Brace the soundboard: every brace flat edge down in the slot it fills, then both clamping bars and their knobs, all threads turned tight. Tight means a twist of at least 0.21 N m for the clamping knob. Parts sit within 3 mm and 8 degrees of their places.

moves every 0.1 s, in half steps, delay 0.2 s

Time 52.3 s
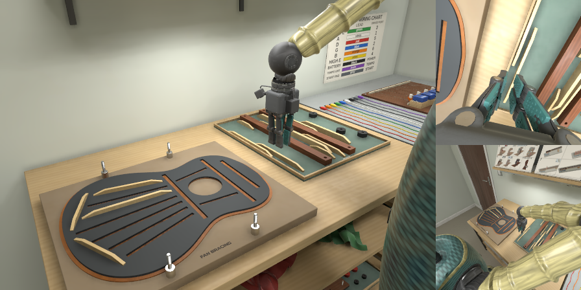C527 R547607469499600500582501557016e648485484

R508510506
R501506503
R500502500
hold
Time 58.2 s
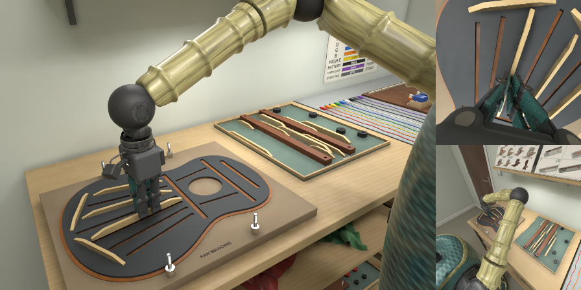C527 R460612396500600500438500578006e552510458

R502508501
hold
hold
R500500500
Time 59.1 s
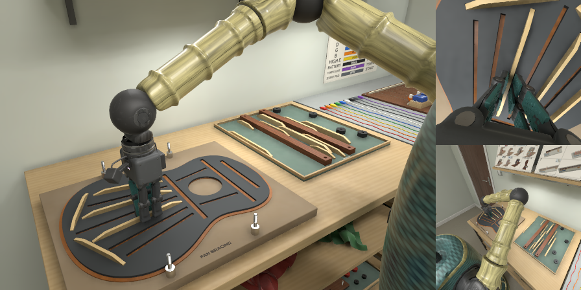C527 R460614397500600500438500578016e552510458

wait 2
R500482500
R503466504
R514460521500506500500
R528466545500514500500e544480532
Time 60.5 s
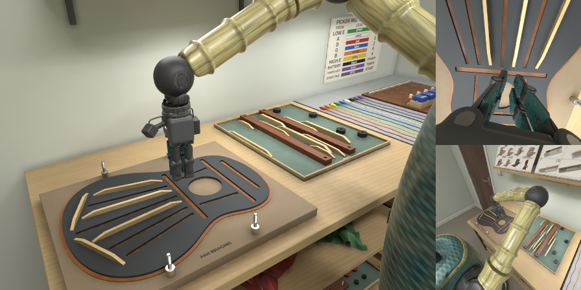C527 R479604428500600500469500595016e582500477

R555498588500530500500e571494533
R555500588501530498500e570496530
R555500588501530498500e570496526
R555500588501528498500e571498524
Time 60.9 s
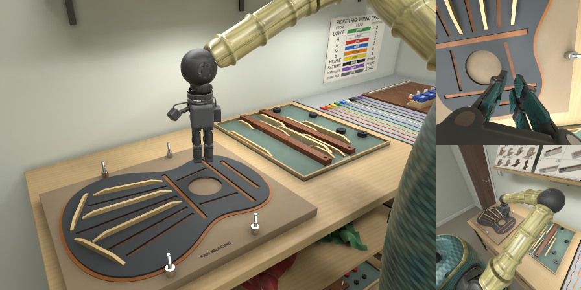C527 R492604448499600500492500600016e598499485

R557498589501528498500e569500523
R555498588501530498500e568500521
R553498587500530500500e568500518
R554500590500530500500e566504517
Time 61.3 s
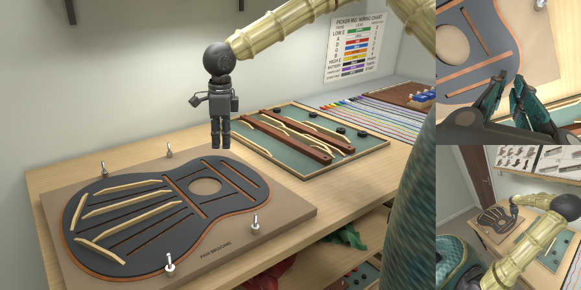C527 R504604468500600500514500599016e614499490

R556500591501528498500e564506516
R555500588503528499500e560508514
R553498587503530499500e560508511
R555498588501530498500e556508509
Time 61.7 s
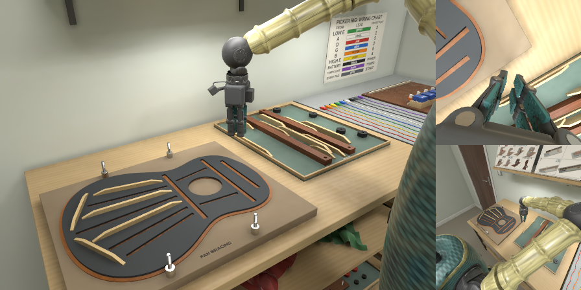C527 R516604488500600499536501593016e629500494

R555500588500530500500e554510509
R555500588500528500500e553510508
R555498588501528498500e548512507
R553498587503530499500e545512506
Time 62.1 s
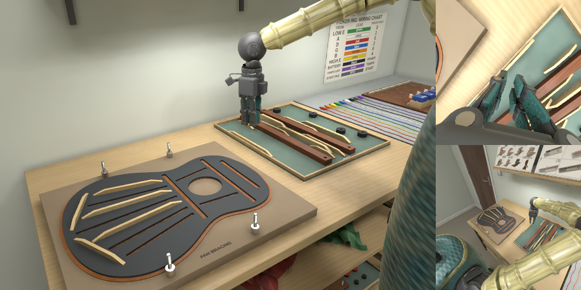C527 R529605507500600499556501583016e642503496

R553502587503530499500e541512504
R555504588501528498500e536514505
R554506585500528500500e533516506
R549512578500526500500e526518507
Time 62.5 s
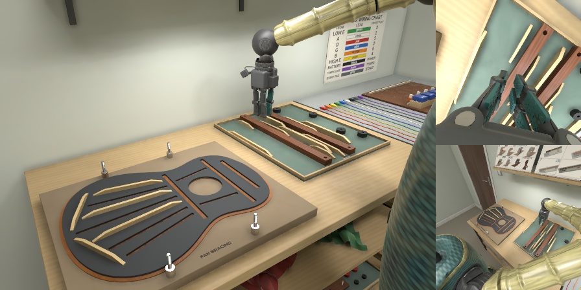C527 R541605527500600500573500568016e651506498

R536518560503518499500e515516506
R522520539503510499500e506514506
R510518519
R503512506
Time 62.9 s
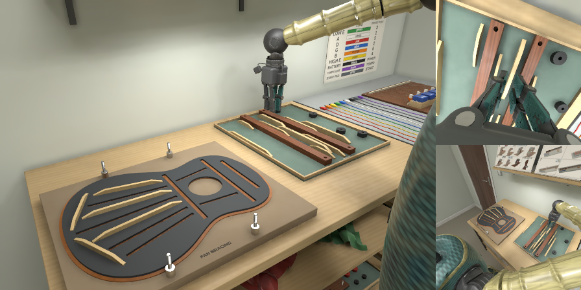C527 R551608543500600500583500555016e656510499

hold
hold
hold
hold
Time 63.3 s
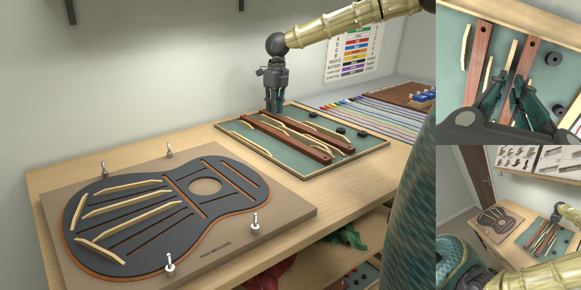C527 R552610544500600500584500555016e656511500

R491518495
R484536492
R488536493
R496526495
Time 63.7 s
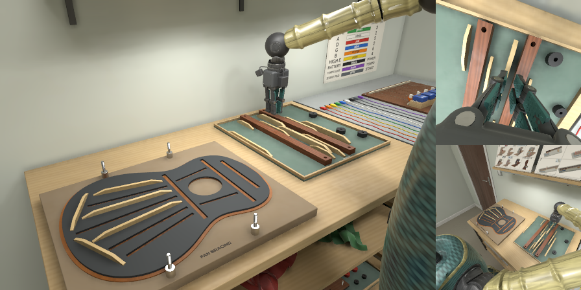C527 R551613544500600500584500555016e653512500

R499518497
R498512499
R500506500
hold
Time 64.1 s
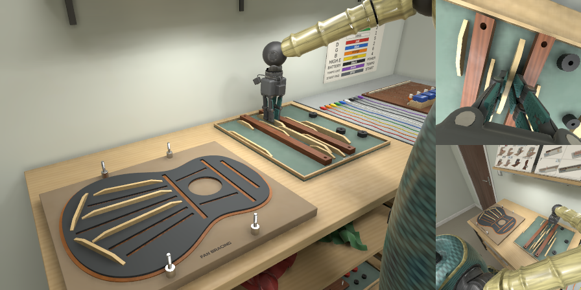C527 R549619543500600500584500555016e651513501

hold
R498500499500500500484
hold
hold
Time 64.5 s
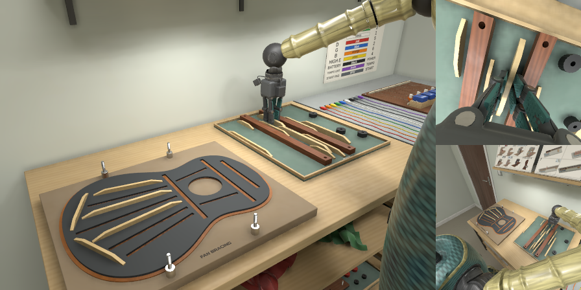C527 R550619543500600500584500555016e651513501

hold
hold
hold
R501474498e510496498
R500452496e513486493
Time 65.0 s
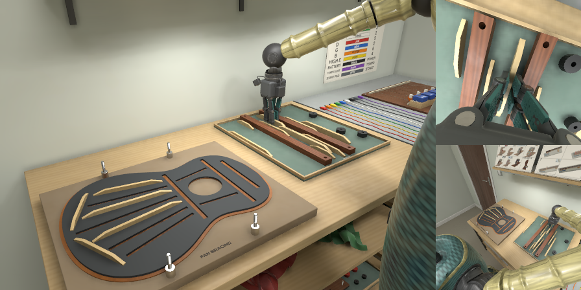C527 R549619543500600500584500555009e651513501

R493440483e508476489
R485442465e503472486
R476454439e497470485
R471468419e491468484
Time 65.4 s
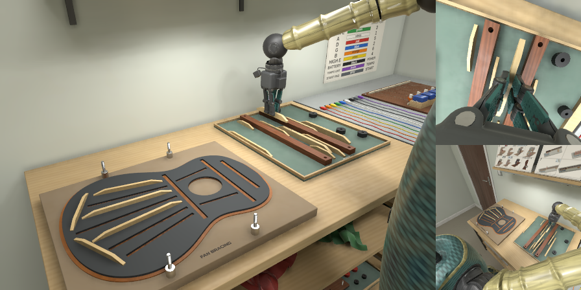C527 R548608540500600500584500555009e654509499

R467482408e483470484
R466490402e478472486
R466496402e473474488
R465498404e470476488
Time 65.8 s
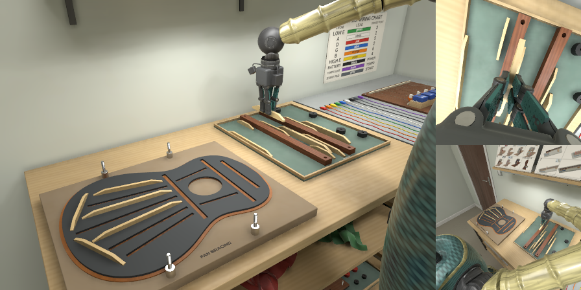C527 R541603520500600501584500555009e650502495

R463500403e466476487
R463500403e463476485
R466498402e458476485
R466498402e455476483
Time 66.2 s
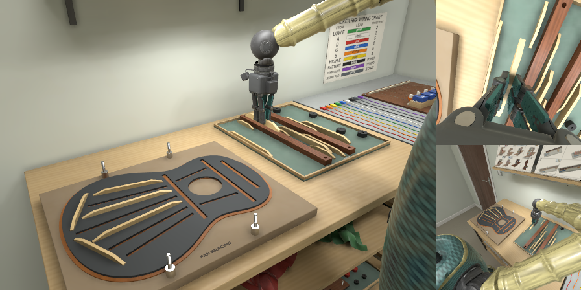C527 R533603499500600500584500555009e643496492

R465500404e451476481
R465500404e448476479
R463498403e446476478
R465500404e443478474
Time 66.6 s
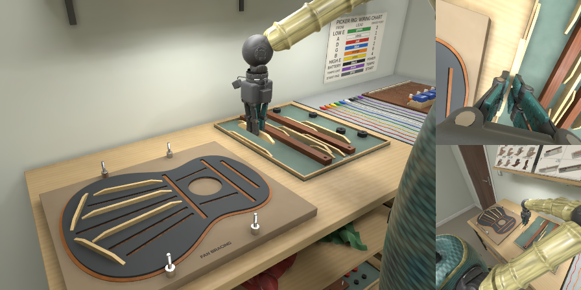C527 R526603478500600500584500555009e632490487

R465502404e440480473
R465504404500498500500e438482472
R467510410e436484471
R470516416e438490472
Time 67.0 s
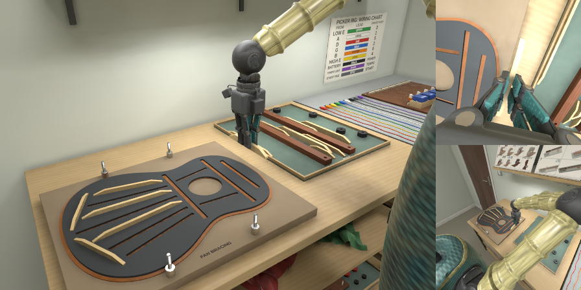C527 R518603456500600501583499555009e618484481

R477522438
R485526460
R492520480
R499512493
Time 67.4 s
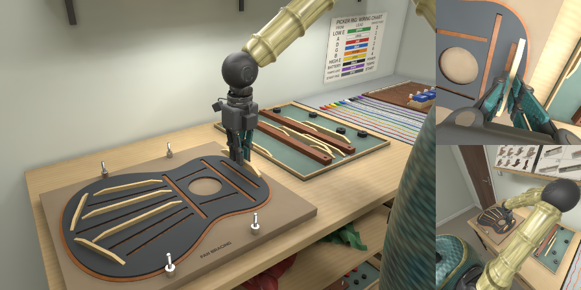C527 R513608442500600501583499555009e606483476

R501506498
hold
hold
hold
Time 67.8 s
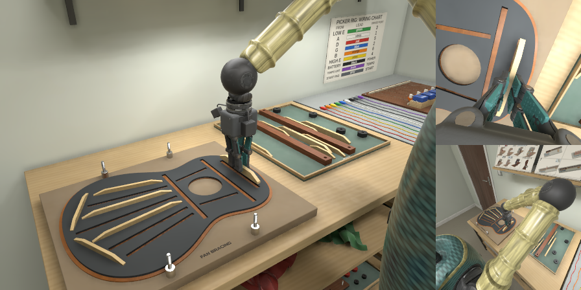C527 R512610441500600500583500555009e605483475

R500508500
R500514500
R500514500
R500510500
R500508500
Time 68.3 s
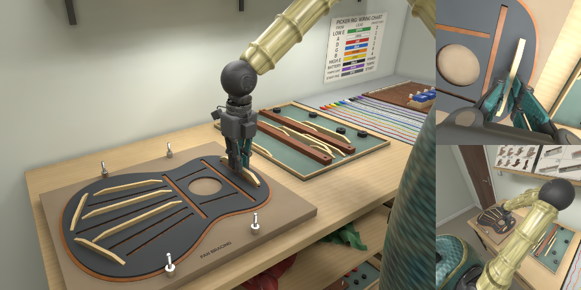C527 R512612441500600500583500555009e604484475

R498506499
R498504499
hold
hold
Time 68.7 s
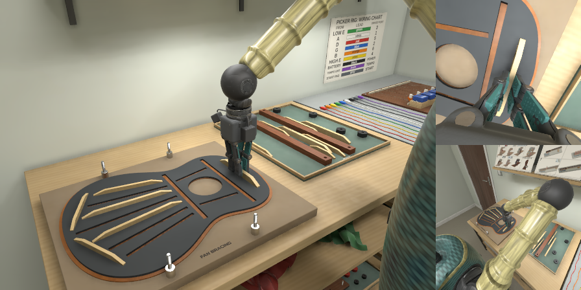C527 R512614441500600500583500555009e603484475

R500500500500500500510
hold
hold
hold
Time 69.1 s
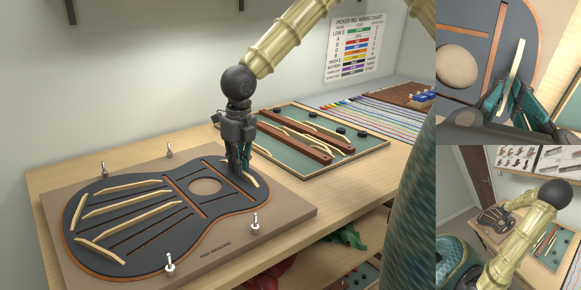C527 R512614441500600500583500555019e603484475

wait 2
R501478498e513498505
R504458502500500500496
R519458519
R536470539
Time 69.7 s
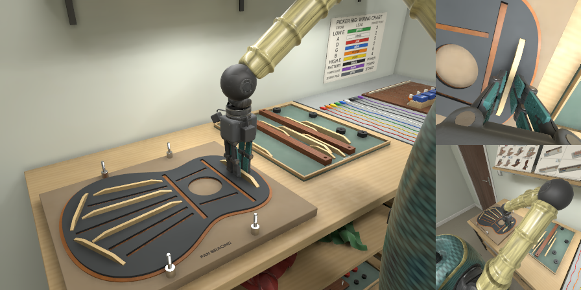C527 R512611441500600500583500555019e606483476

R550480556e574504526
R559488568e585512532
R565494573e588514531
R565498573e588516526
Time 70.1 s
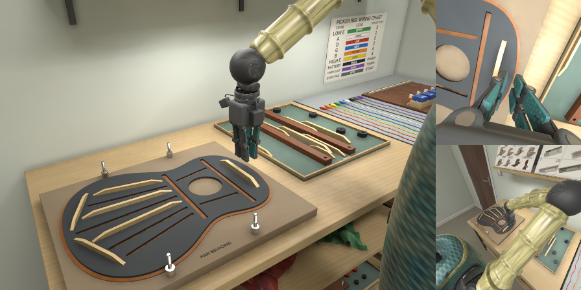C527 R519605449500600500583500555015e617482479

R565498573e585516523
R567500574501502498500e584520520
R567500574e585522516
R567500574e584524513
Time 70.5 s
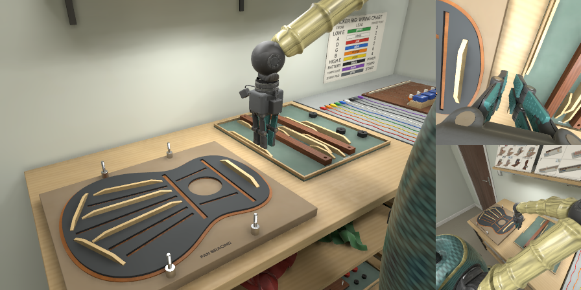C527 R536604468500600500583500555015e641488486

R564498575e583524510
R564500575e581526509
R567502574e580530507
R565502573e575530504
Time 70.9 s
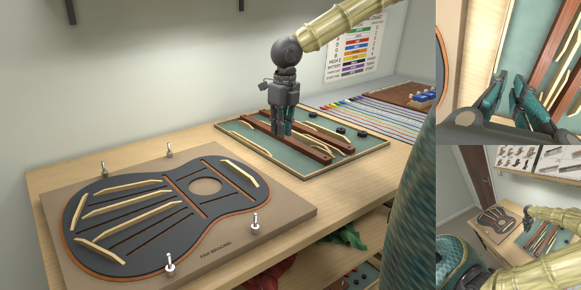C527 R550604484500600500584500555015e661494489

R562506571e569532503
R557512567e560532502
R545516551
R530518534
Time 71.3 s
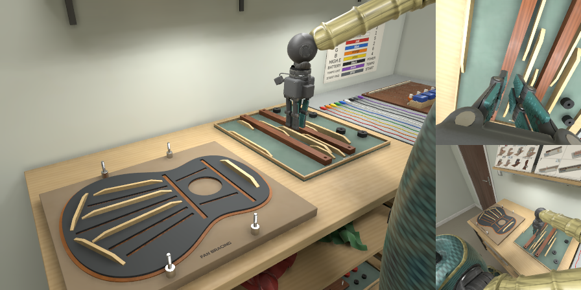C527 R565606500500600500584501555015e677502490

R516516517
R505510507
R501504503500502500500
hold
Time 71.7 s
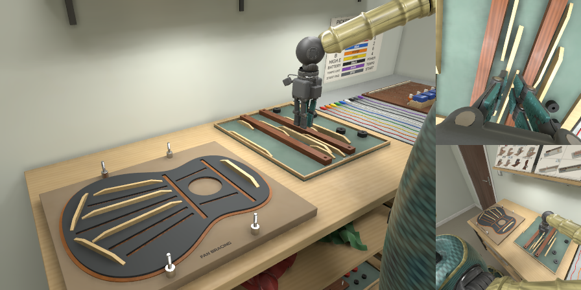C527 R571609507500600500584500555015e680504491

hold
hold
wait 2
R497500496
hold
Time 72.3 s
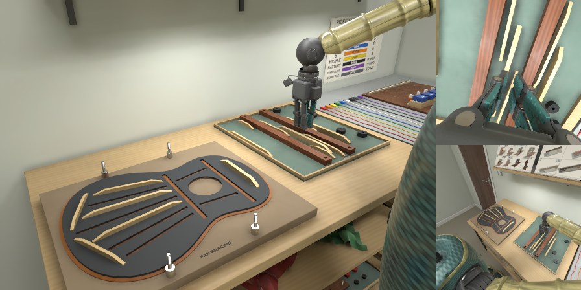C527 R571610507500600500584500554015e680504491

R498498499
hold
hold
R492522494
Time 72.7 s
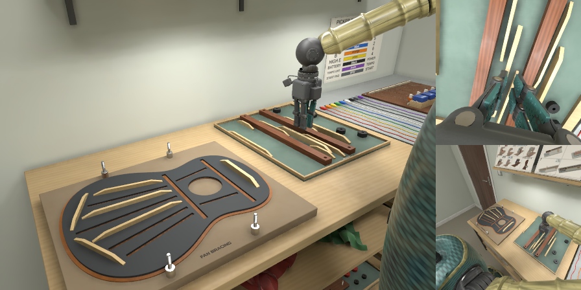C527 R570609507500600500584500554015e680504491

R485540490e472508514
R489538492e479510514
R496526498e489508508
R501518498e495506504
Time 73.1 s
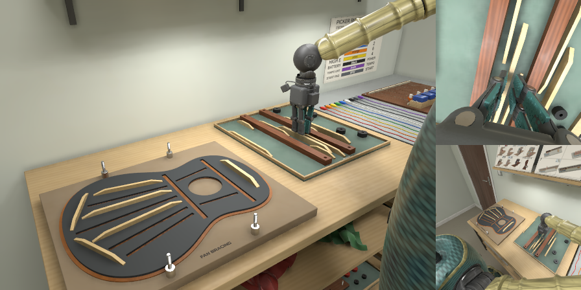C527 R568616505500600500584500554015e676505493

R501514498e496506503
Re499502502
hold
hold
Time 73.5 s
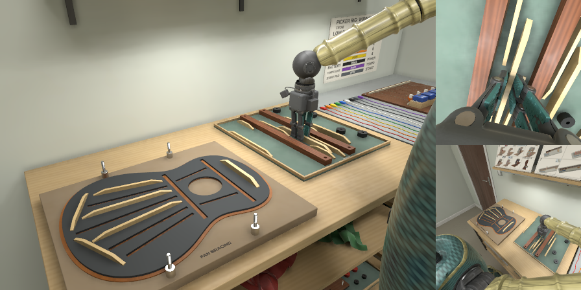C527 R569619505500600500584500554015e675506493

R498500499500500500485
hold
hold
hold
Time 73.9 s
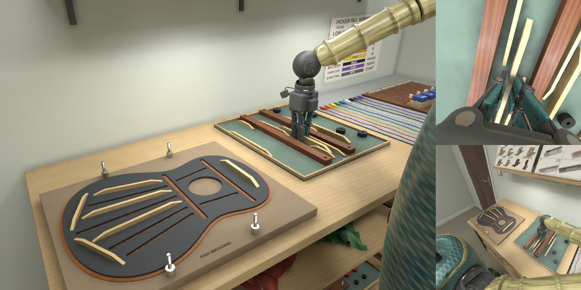C527 R568619505500600500584500554009e675506494

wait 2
R501476498
R497452496
R489442487e505480487
R475444475e488476489
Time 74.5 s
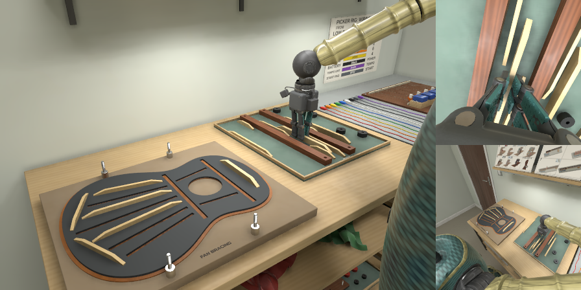C527 R569616505500600500584500554009e676504492

R456456456e464468492
R440468438e440462493
R431482429e427464493
R429490428e422468493
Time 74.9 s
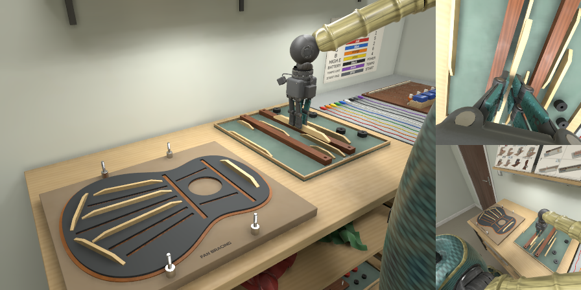C527 R561605498500600500584500554009e669497490

R429496428e420472493
R429498428499498502500e416474492
R428500427e414476491
R428500427e414478486
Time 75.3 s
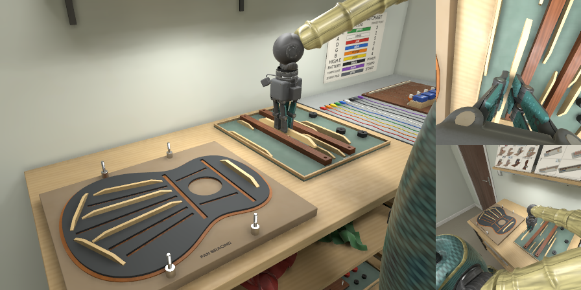C527 R548603484500600500584499554009e655492488

R429500428e414482483
R428500427e415484482
R428500427e414486479
R429500428e414488475
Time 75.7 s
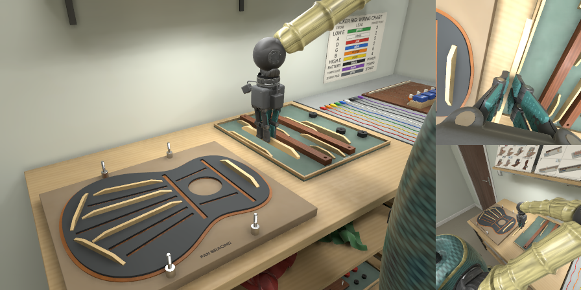C527 R530603467500600500584499555009e631485484

R429502428e415492473
R429504428e413496472
R432510432500498500500e416500471
R438516438e421504474
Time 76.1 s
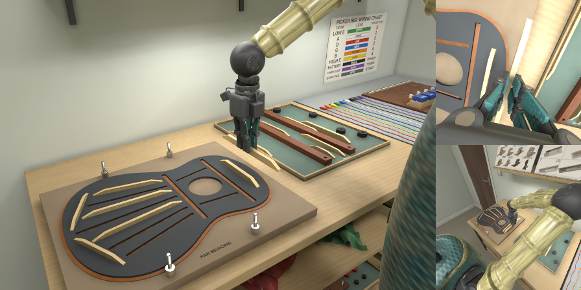C527 R515603451500600500584500555009e611483477

R453524452
R469526470
R484520487
R495512497
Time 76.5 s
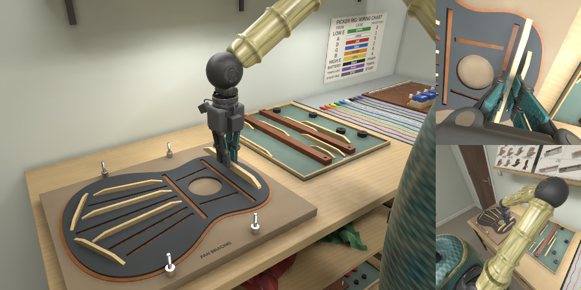C527 R503607438501600500583499555009e596484472

R500504500499500502500
hold
hold
hold
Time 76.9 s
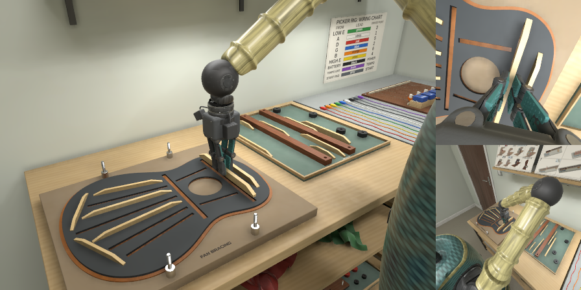C527 R502610437500600500583500555009e595484472

hold
R502500501
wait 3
R500508500
R500516500
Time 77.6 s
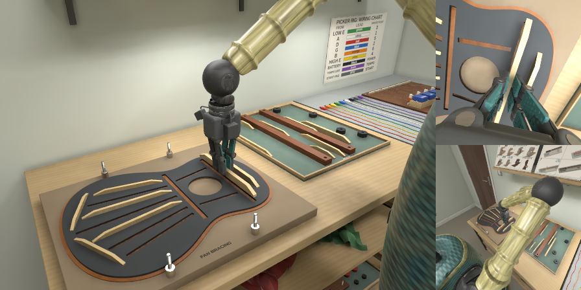C527 R502610438500600500583500555009e595484472

R499516497
R499510497
R500506500e498506504
R500506500e499508506
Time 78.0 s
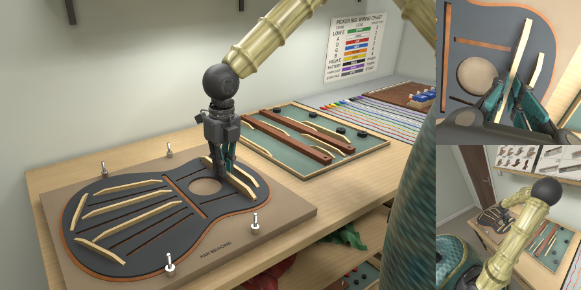C527 R502613437500600500583500555009e593485472

hold
hold
hold
R500500500500500500510
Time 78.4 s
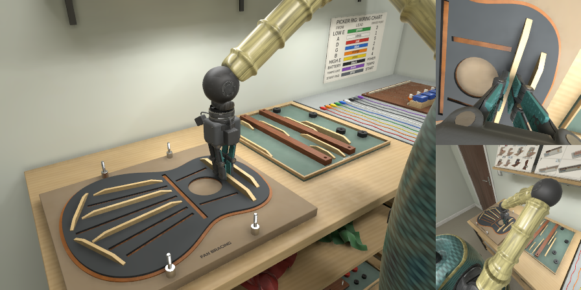C527 R502614438500600500583500555009e593486473

hold
hold
hold
hold
